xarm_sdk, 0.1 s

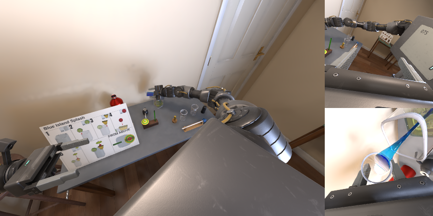R 689 -453 141, 86 25 -44, -50 31 -81, 51. L 356 52 389, -37 -93 -7, -88 33 34, 110. Base. Head -42 48. Camera 109 -54 719, 50 -46 -74, -67 -74 0
right.set_servo_cartesian([689.1, -453.4, 141.2, -118.3, 23.1, -85.7])
right.set_gripper_position(397)
left.set_servo_cartesian([356.4, 51.7, 389.4, 101.6, -69.7, -32.9])
left.set_gripper_position(850)
base.move(0.0, 0.0, 0.0)
head.move(-42.4, 47.5)

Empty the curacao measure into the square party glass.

right.set_servo_cartesian([687.2, -454.3, 142.9, -112.8, 27.4, -83.3])
right.set_gripper_position(351)
left.set_servo_cartesian([356.4, 51.4, 389.4, 101.6, -69.7, -32.9])
